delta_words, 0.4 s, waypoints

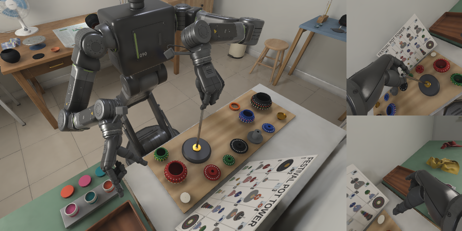R -126 522 237, 64 67 -38, -51 0 -86, 68, tips 15 -9 124, 15 103 125, 6 44 74, -10 40 66, -21 39 59. L 101 430 457, 0 100 0, -46 0 89, 0, tips 4 -39 124, 25 -56 125, 7 -44 70, -10 -41 62, -21 -40 56. Base. Camera 1515, 0 73 68, 100 1 0

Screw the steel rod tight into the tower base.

R right 0 tipaway 0 close 1t500500500i500499500m500500500r500500500l500500500 L right 0 open 3t511503499i490497499m500500499r500500499l500500500 B500500500
